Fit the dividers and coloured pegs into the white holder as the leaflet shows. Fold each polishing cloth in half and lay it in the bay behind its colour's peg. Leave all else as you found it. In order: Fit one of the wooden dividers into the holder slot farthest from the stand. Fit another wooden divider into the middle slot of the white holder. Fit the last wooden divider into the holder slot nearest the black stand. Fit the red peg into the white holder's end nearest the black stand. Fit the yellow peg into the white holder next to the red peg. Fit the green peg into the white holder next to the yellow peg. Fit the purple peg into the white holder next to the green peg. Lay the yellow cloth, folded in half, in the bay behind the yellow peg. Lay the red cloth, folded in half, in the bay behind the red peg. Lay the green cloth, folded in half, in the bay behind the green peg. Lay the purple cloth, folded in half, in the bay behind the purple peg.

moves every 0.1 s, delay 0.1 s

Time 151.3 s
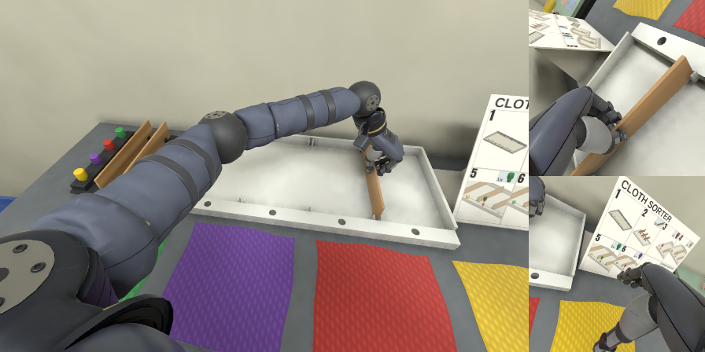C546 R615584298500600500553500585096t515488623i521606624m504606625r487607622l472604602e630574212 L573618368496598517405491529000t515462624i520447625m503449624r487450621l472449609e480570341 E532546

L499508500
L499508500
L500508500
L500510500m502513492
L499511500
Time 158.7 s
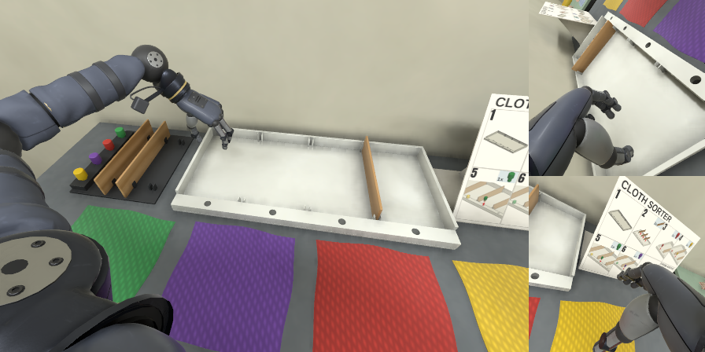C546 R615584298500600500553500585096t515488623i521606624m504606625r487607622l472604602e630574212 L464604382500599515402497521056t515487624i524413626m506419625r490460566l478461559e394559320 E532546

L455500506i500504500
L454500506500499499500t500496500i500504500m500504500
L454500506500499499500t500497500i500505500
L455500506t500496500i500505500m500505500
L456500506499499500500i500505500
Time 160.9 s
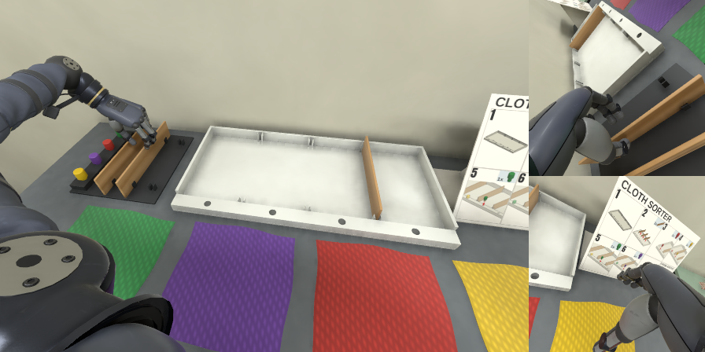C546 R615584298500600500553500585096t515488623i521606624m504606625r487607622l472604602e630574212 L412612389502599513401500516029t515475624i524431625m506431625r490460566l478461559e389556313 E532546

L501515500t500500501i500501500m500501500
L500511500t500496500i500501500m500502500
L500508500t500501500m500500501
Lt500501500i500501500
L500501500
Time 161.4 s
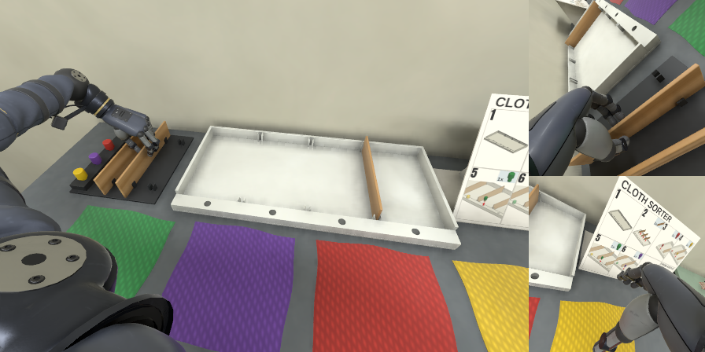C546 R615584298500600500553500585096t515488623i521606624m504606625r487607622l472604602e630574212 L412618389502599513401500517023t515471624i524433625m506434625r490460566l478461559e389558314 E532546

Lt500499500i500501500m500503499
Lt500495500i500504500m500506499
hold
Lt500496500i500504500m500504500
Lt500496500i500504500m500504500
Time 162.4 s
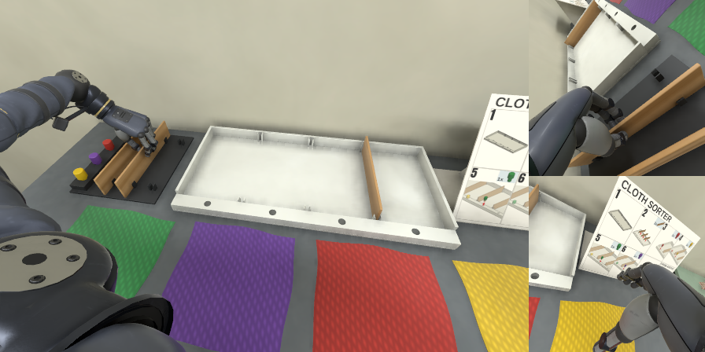C546 R615584298500600500553500585096t515488623i521606624m504606625r487607622l472604602e630574212 L412619389502599514401500517005t515464624i524442625m506444625r490460566l478461559e389558314 E532546

Lt500501500i500505500m500499500
hold
Lt501485495i498506498m500507497r500500499l500500499
Lt504467485i497512494m499515492r500500497l501500497
Lt506455473i495519489m498521487
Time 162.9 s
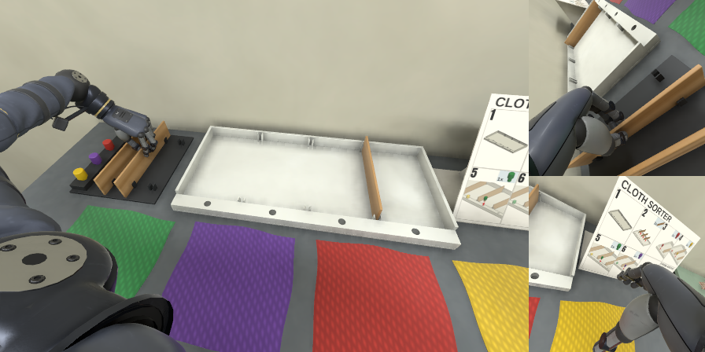C546 R615584298500600500553500585096t515488623i521606624m504606625r487607622l472604602e630574212 L412619389502599514401500516002t515463624i524446626m506446625r490460565l478461559e389558314 E532546

Lt506458474i495521489r500500497
Lm498521488r500500497l501499498
Lt506459475l501500498
Lr500500497l500500498
Lm497521487r500500497l500500498
L499498500
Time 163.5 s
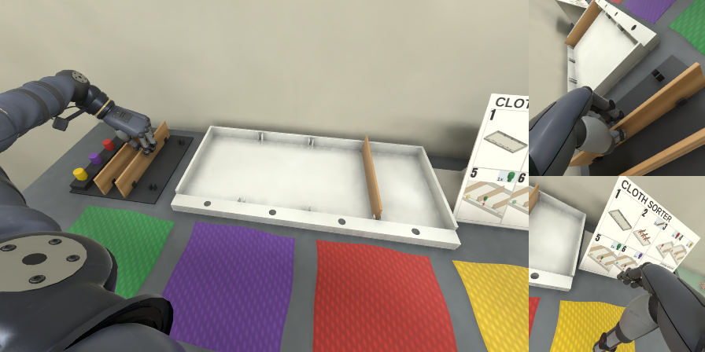C546 R615584298500600500553500585096t515488623i521606624m504606625r487607622l472604602e630574212 L412619389502599514401500517000t516460624i524446625m507446625r490460561l479461555e389558314 E532546

L499495500r500499498l500499498
L499490500
L500485500
L501481499i494521489r499499498l500499499
L502479499
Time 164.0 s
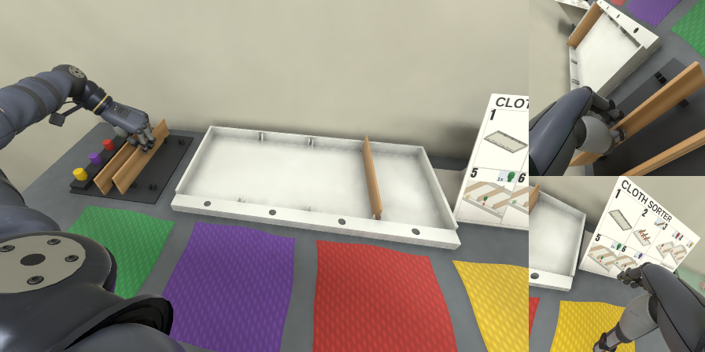C546 R615584298500600500553500585096t515488623i521606624m504606625r487607622l472604602e630574212 L412615389502599514401500516000t516460624i524446625m507446625r491459558l479460552e389557314 E532546

L508481499
L516485498
L527489497t506460475m497522486r500498499l500499499
L536493496
L542497494
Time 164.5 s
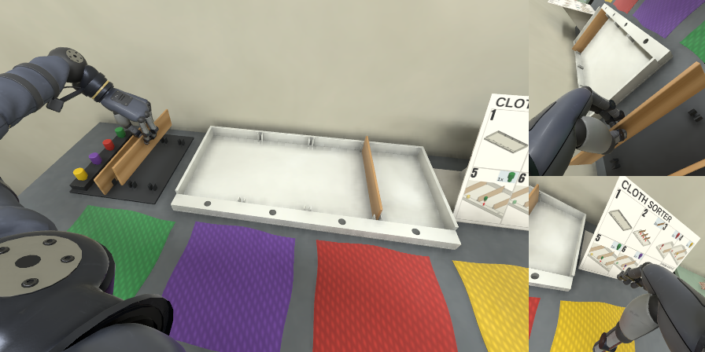C546 R615584298500600500553500585096t515488623i521606624m504606625r487607622l472604602e630574212 L419606388502599514401500516000t516460624i525446625m507446625r490458556l478459551e388555312 E532546

L546499494
L547500494
L547500494
L547500494
L547499494e508504511
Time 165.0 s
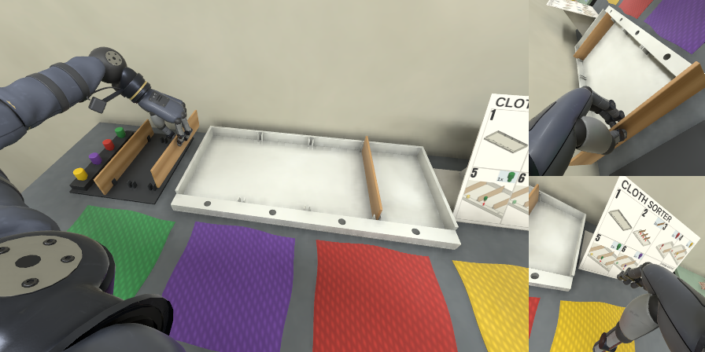C546 R615584298500600500553500585096t515488623i521606624m504606625r487607622l472604602e630574212 L443606385502599513401500516000t516460624i525446625m507446625r490457555l478458551e390557314 E532546

L548499494e511503514
L548499494
L547500494
L546500494
L547500494
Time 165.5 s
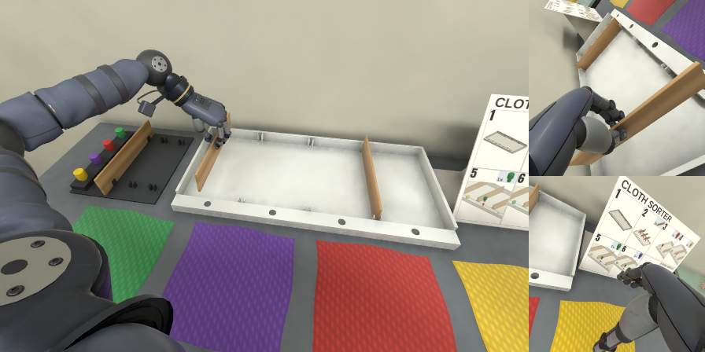C546 R615584298500600500553500585096t515488623i521606624m504606625r487607622l472604602e630574212 L469606382502599513401500517000t516460624i525446625m507446625r490457555l478458551e396560322 E532546

L547499494
L547499494
L547499494
L547500494e528504518
L547500494e529503517
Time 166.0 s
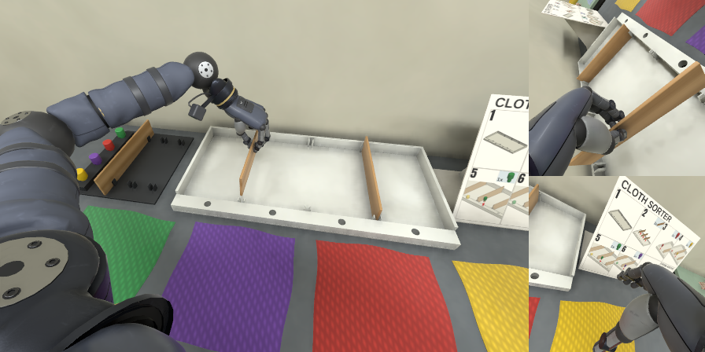C546 R615584298500600500553500585096t515488623i521606624m504606625r487607622l472604602e630574212 L495606379502599513401500516000t516460624i525446625m507446625r490457555l478458551e409565332 E532546

L547499494e531504516
L547500494e533504515
L544500494t507460476i493521489e532502513
L541501495
L533502496
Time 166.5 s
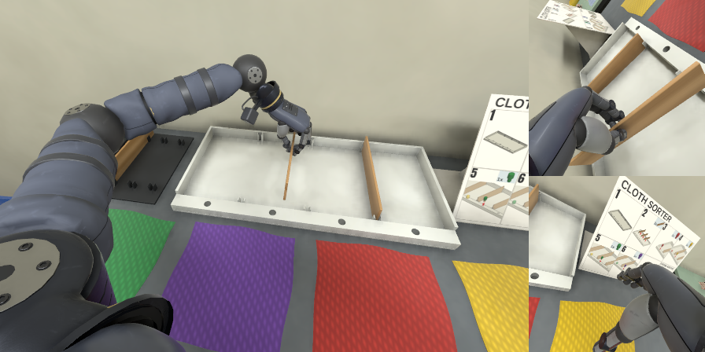C546 R615584298500600500553500585096t515488623i521606624m504606625r487607622l472604602e630574212 L520606376502599513401500517000t516460624i525446625m507446625r490457555l478458551e427566340 E532546

L523503497
L513502498
L505502499
hold
hold
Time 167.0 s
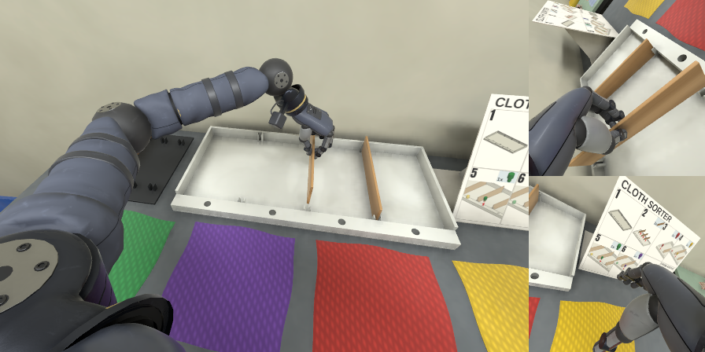C546 R615584298500600500553500585096t515488623i521606624m504606625r487607622l472604602e630574212 L532607375502599514401500516000t516460624i525446625m507446625r490457555l478458551e436568343 E532546

hold
L500501500501500499500
L500503500501500498500
L500504499501500498500
L500504499501500498500
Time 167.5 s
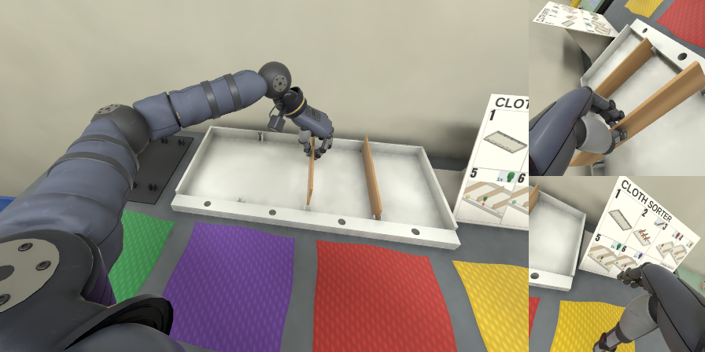C546 R615584298500600500553500585096t515488623i521606624m504606625r487607622l472604602e630574212 L532608375504599515401501516000t516460624i525446625m507446625r490457555l478458551e435568343 E532546

L500505500
L500505500
L500505500
L500505500i493522488m497523485
L500504500
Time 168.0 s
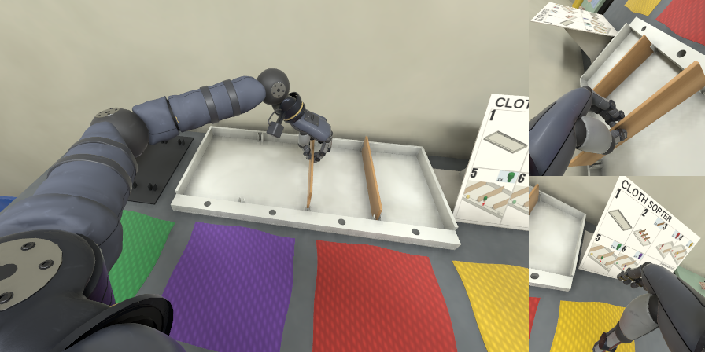C546 R615584298500600500553500585096t515488623i521606624m504606625r487607622l472604602e630574212 L532611375505599515401503516000t516460624i525446625m507446625r490457555l478458551e434570342 E532546

L500503501
L500501502
L500500503
L501500503
L501500502
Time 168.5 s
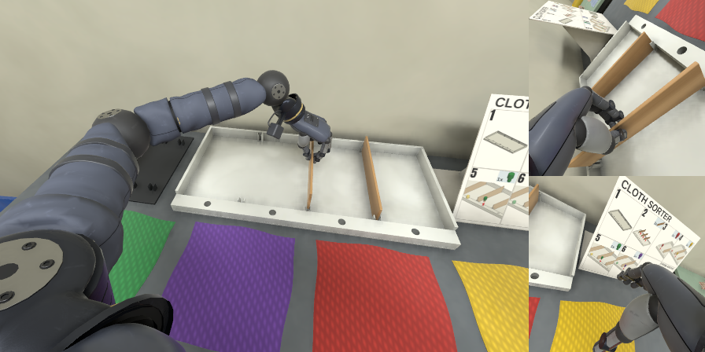C546 R615584298500600500553500585096t515488623i521606624m504606625r487607622l472604602e630574212 L532612376505599515401503517000t516460624i524446625m507446625r490457555l478458551e435570342 E532546

L500501502
L499502502
L499503502
L499504502
L500505502
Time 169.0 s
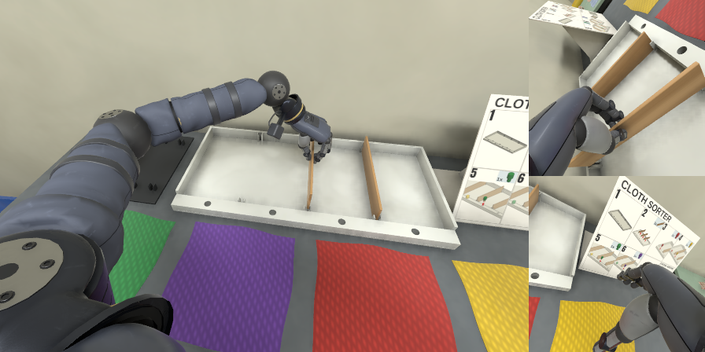C546 R615584299500600500553500585096t515488623i521606624m504606625r487607622l472604602e630574212 L532613376505599515401503517000t516460624i524446625m507446625r490457555l478458551e435571343 E532546

L500506502
L500506502
L500506502
L500505503
L499505503
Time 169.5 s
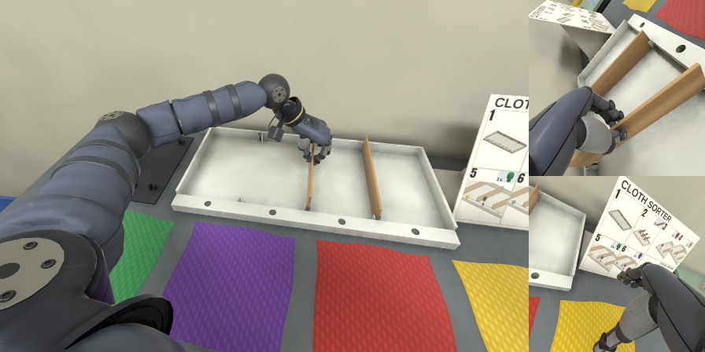C546 R615584299500600500553500585096t515488623i521606624m504606625r487607622l472604602e630574213 L532614376505599515401503517000t516460624i524446625m507446625r490457555l478458551e435571343 E532546

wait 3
L500502502
hold
L500503501
L499504500t506461477
L499505501
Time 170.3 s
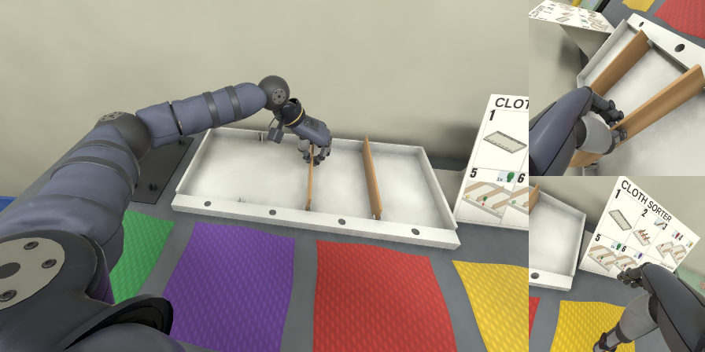C546 R615584299500600500553500585096t515488623i521606624m504606625r487607622l472604602e630574212 L532615376505599516401503517000t516460624i524446625m507446625r490457555l478458551e435572342 E532546

L500506501
L500507501
L500508501
L500508502
L500508501
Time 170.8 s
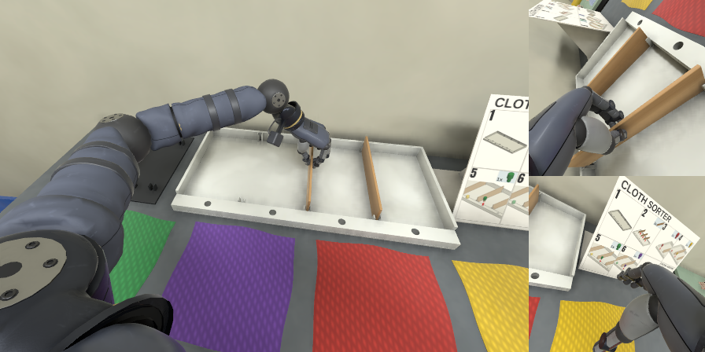C546 R615584299500600500553500585096t515488623i521606624m504606625r487607622l472604602e630574213 L532617376505599516401503517000t516460624i524446625m507446625r490457555l478458551e435572342 E532546

L500508501
L500509501
L500509501
L499509500
L499508500
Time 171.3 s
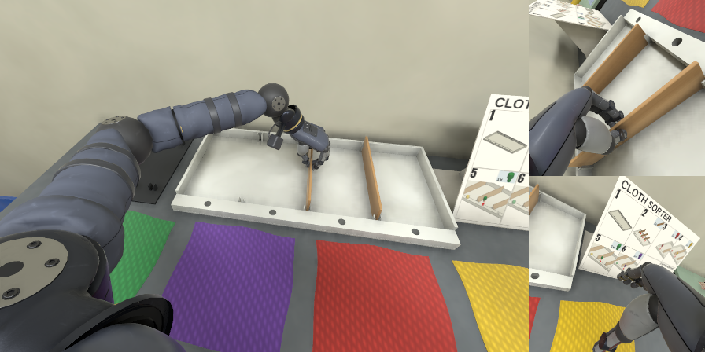C546 R615584299500600500553500585096t515488623i521606624m504606625r487607622l472604602e630574212 L532619376505599516401503517000t516460624i524446625m507446625r490457555l478458551e435574342 E532546

L500509500
L500511500
L499512500
hold
hold
hold
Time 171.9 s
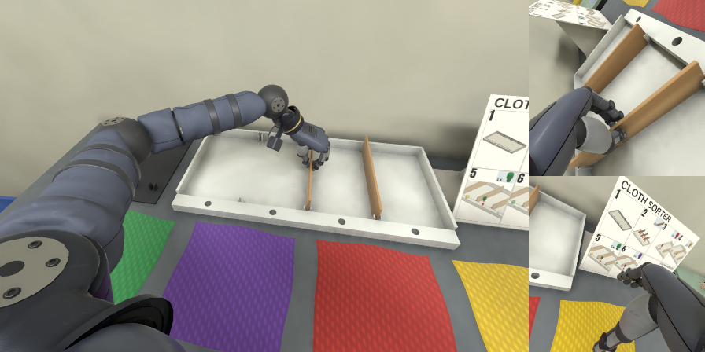C546 R615584299500600500553500585096t515488623i521606624m504606625r487607622l472604602e631574213 L532619376506598516401503517000t516461624i524446625m507446624r490457555l478458551e435574342 E532546

L499510500
L500508500
L500506500
L499504500
L499502500
L500499500
L500498500
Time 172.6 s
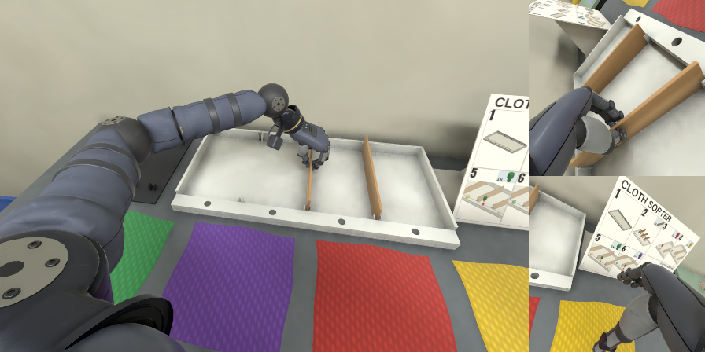C546 R615584298500600500553500585096t515488623i521606624m504606625r487607622l472604602e630574212 L532619376505599516401503517000t516461624i524446625m507446625r490457555l478458551e435574342 E532546

L500497500
L500496500
Le499495501
hold
hold
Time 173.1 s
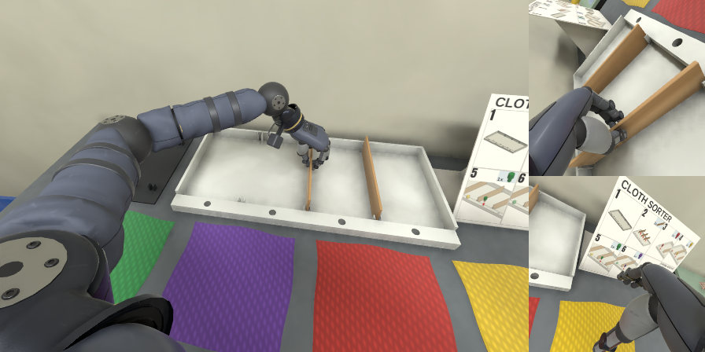C546 R615584298500600500553500585096t515488623i521606624m504606625r487607622l472604602e630574212 L532618375505599515401502517000t516461624i524446625m507446625r490457555l478458551e435573342 E532546

L500500500
L500501500
L500502500
L500504500
L500505500
L499505500
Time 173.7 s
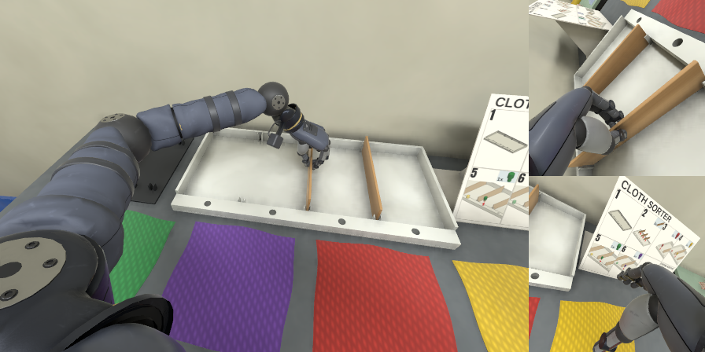C546 R615584299500600500553500585096t515488623i521606624m504606625r487607622l472604602e630574212 L532618376505599515401503517000t516461624i524446625m507446625r490457555l478458551e435572342 E532546

hold
hold
L500502500
L500500500t504469485i496516492m498518489
Lt501489496i498506498m499506497
Lt500501500i499499500m500499500
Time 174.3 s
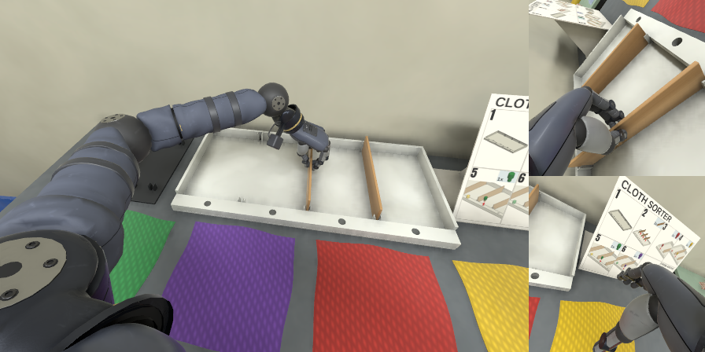C546 R615584298500600500553500585096t515488623i521606624m504606625r487607622l472604602e630574212 L532619376505599515401503517000t516461624i526446625m506446625r490457555l478458551e435573342 E532546

Lt500502500i498498500m500498500
Lt500502500i500497500m500497500
Lt500503500i500496500m500496500
Lt500512500i500487500m500488500r500502504l500502503
Lt500513500m500487500l501503505
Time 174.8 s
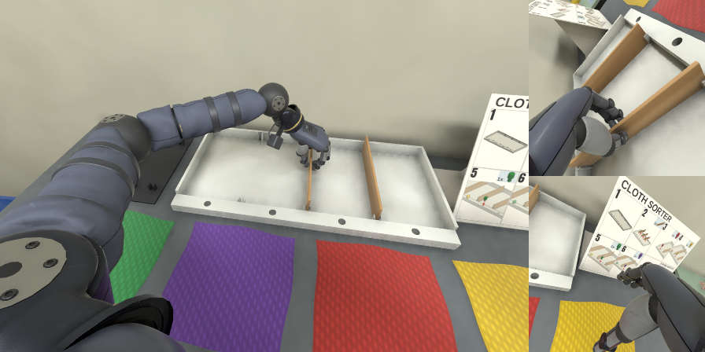C546 R615584298500600500553500585096t515488623i521606624m504606625r487607622l472604602e630574212 L532619376505599515401503516008t516465624i524442625m506442625r490457556l478458551e435573342 E532546

Lt499510500m500490500r500502507l501502506
Li500496500r500500504
Lr500500503l500500503
Lr500500502
Lr500500502l500500502
Lr500500502
Lr500500502
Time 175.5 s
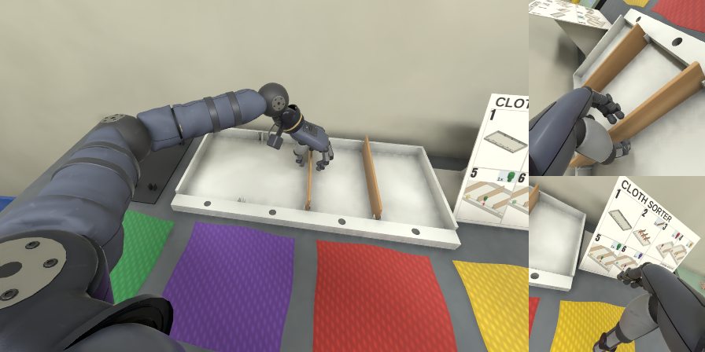C546 R615584298500600500553500585096t515488623i521606624m504606625r487607622l472604602e630574212 L532619376505599515401503516032t515477624i524430625m506430625r490459564l478460558e435573342 E532546

Lt500499500
Lr500501501l501501501
L500499500
L500496500
L500493500
L499487500
L499482500
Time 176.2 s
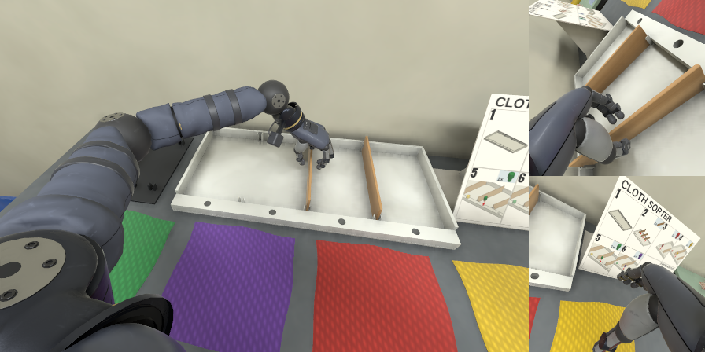C546 R615584298500600500553500585096t515488623i521606624m504606625r487607622l472604602e630574212 L532617376505599515401502516031t515476624i524430625m506430625r490460566l479461560e435572342 E532546

L498478500
L495476500
L487480501
L478485503
L467491504
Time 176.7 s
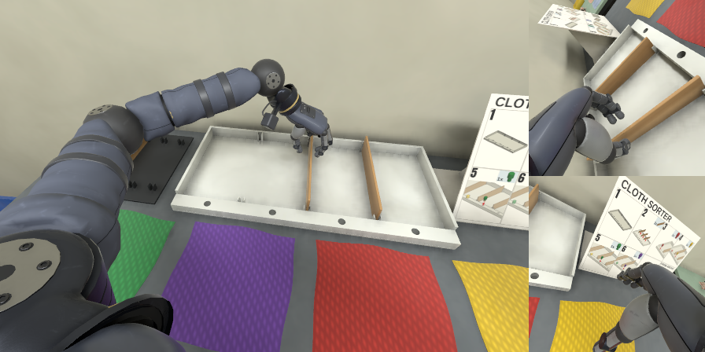C546 R615584298500600500553500585096t515488623i521606624m504606625r487607622l472604602e630574212 L528606376505599515401502516031t515476624i524430625m506430625r490460566l479461560e432568342 E532546

L459496505e468493489
L455499505501500501500
L454499505
L454500505
L454500506
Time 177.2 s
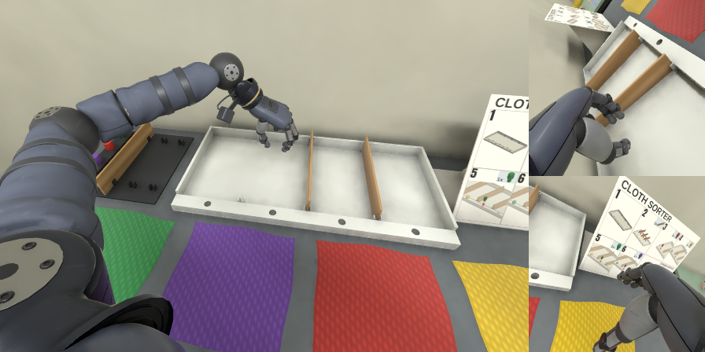C546 R615584298500600500553500585096t515488623i521606624m504606625r487607622l472604602e630574212 L505604379505598517401502516031t515476624i524430625m506430625r490460566l479461560e416565336 E532546

L453500506
L453500506
L454500505
L454500505
L453499506
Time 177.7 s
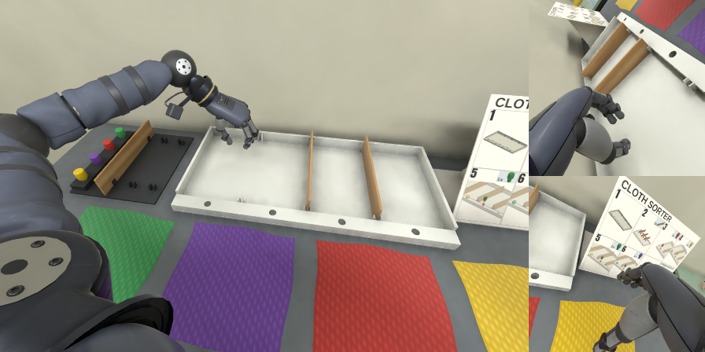C546 R615584298500600500553500585096t515488623i521606624m504606625r487607622l472604602e630574212 L480604382505598517401502516031t515476624i524430625m506430625r490460566l479461560e401562326 E532546

L453499506501500501500
L454500506
L454500505
L454500505
L454500506
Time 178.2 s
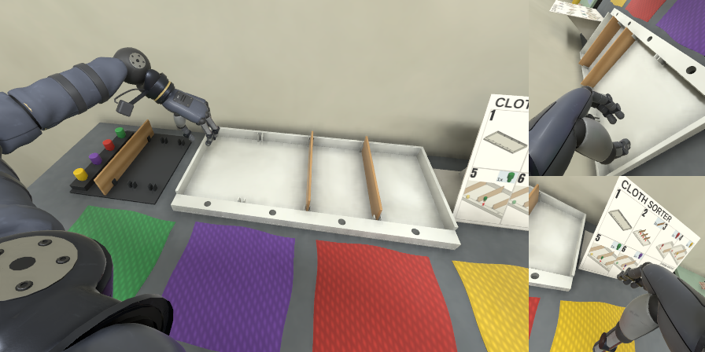C546 R615584298500600500553500585096t515488623i521606624m504606625r487607622l472604602e630574212 L454604385504598518401501516031t515476624i524430625m506430625r490460566l479461560e391558316 E532546

L454500506
L453500506
L453500506
L454500505501500501500
L454500505
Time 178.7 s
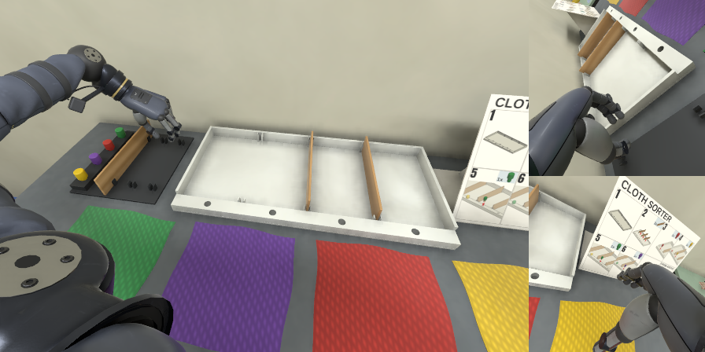C546 R615584298500600500553500585096t515488623i521606624m504606625r487607622l472604602e630574212 L429604388504598518401501516031t515476624i524430625m506430625r490460566l479461560e387554311 E532546

L454499505
L455500506
L457502506
L464505504500500501500
L472508503
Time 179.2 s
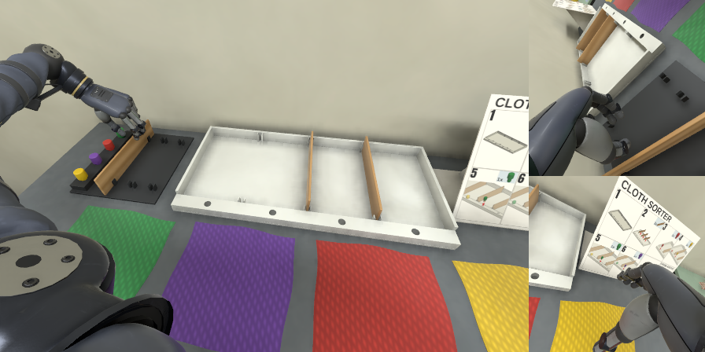C546 R615584298500600500553500585096t515488623i521606624m504606625r487607622l472604602e630574212 L404604391504598519401501516031t515476624i524430625m506430625r490460566l479461560e388555312 E532546

L483510502
L491511501
L496510500
L499507500
L500504500
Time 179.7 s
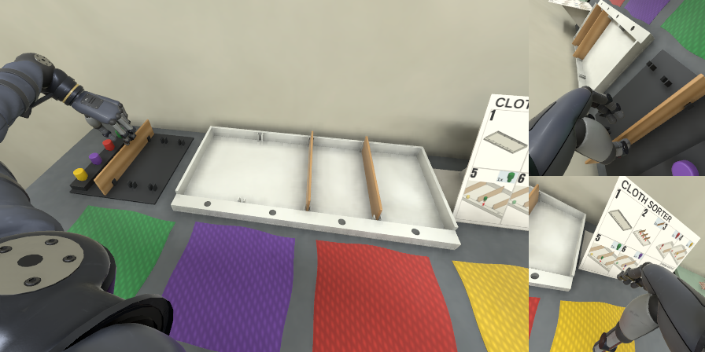C546 R615584298500600500553500585096t515488623i521606624m504606625r487607622l472604602e630574212 L397610392503598519401500517031t515476624i524430625m506430625r490460566l479461560e390558315 E532546

hold
hold
hold
L500503500t500497500i499501500m500501500
L500508500t501492498i499503499m500503499r500500498l500499498
L500515500t500496499i500501500m500501500r499500500l500499500
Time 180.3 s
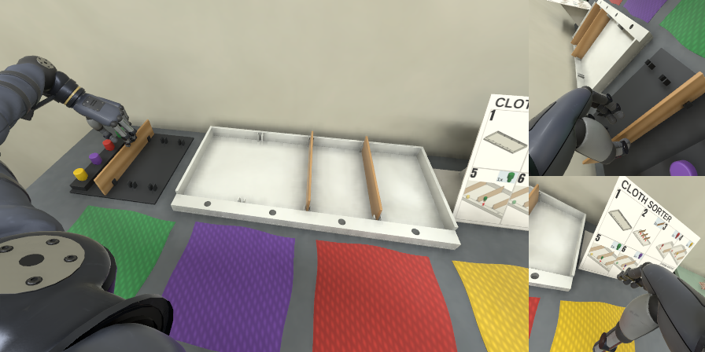C546 R615584298500600500553500585096t515488623i521606624m504606625r487607622l472604602e630574212 L397611392503598519401500517029t515475624i524431625m506430625r490460566l479461560e391558316 E532546

L500518500t501489497i500505499m500505498r500500498l500499498
L500516500t500502501i500498501m500500501r500500501l500500501
L500511499t501493498i499503499m500504499r500500499l500500499
L500505499t499506502i500499501m500499501r500500501l500501501
Lt500496499i500503499m500503499l501500500
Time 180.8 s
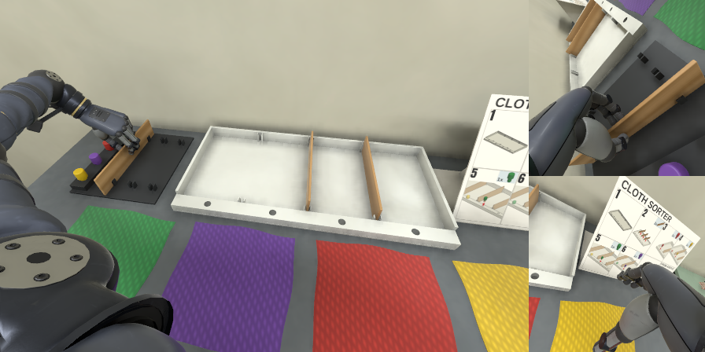C546 R615584298500600500553500585096t515488623i521606624m504606625r487607622l472604602e630574212 L397619391503598518401500516018t516467623i523433625m506434624r490460565l478461559e391560316 E532546

Lt499506502i501499501m500499501r500500501l501500501
Lt500500501i500502501m500502501r500500501
Lt500499501i500502501m500503501
Li500505500m500504500
Lt500496500i500506500m500505500
Lt500496500i500506500m500505500
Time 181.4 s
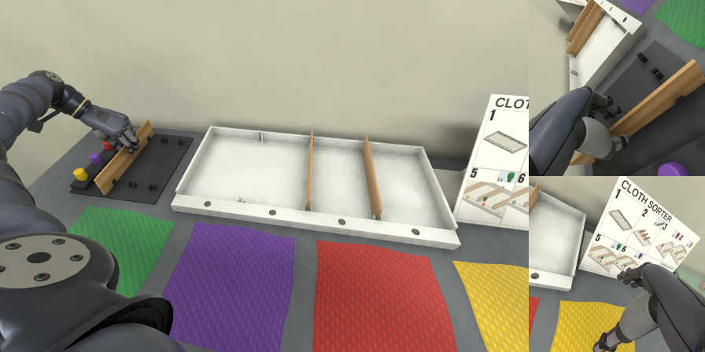C546 R615584298500600500553500585096t515488623i521606624m504606625r487607622l472604602e630574212 L397619392503598519401500516016t515468624i523436626m506437625r490460566l479461560e391560316 E532546

Li500506500m500505500
Lt500496500i500506500m500505500
L500500500t499496500i500506500m500505500
Lt499496500i500506499m500505500
Lt499500500i500503499m500501500
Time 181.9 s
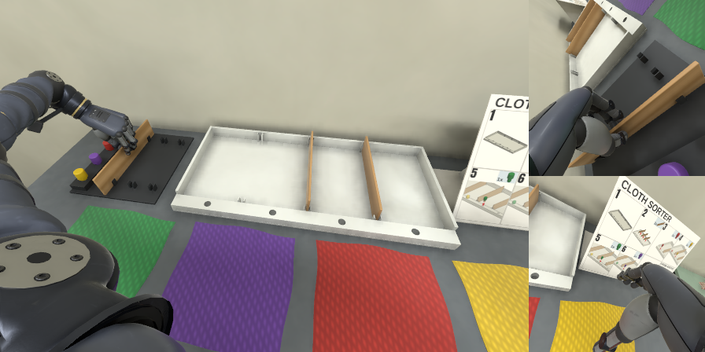C546 R615584298500600500553500585096t515488623i521606624m504606625r487607622l472604602e630574212 L397619392503598519401500516004t515463625i524444626m507444626r490460566l479461560e391560316 E532546

Lt502483493i498509496m499507496r500500499l500500499
Lt504467483i496516492m498514491r500500497l500500497
Lt507457473i494522488m498519487
Lt506459475m500519488r500500497
Lr500500497l501499498
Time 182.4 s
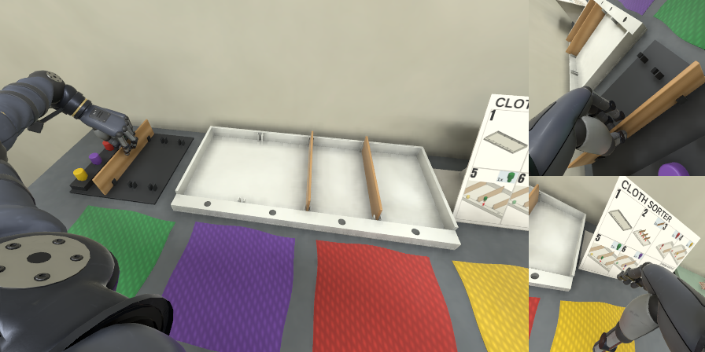C546 R615584298500600500553500585096t515488623i521606624m504606625r487607622l472604602e630574212 L397619392503598519401500517000t515461624i525447625m502447624r490460564l479461557e391560316 E532546

Li493522488l501499498
Lr500500497l501499498
Lr500500497l500500498
L500497500
L500494500i493523488r500499497l500500498
L499490500
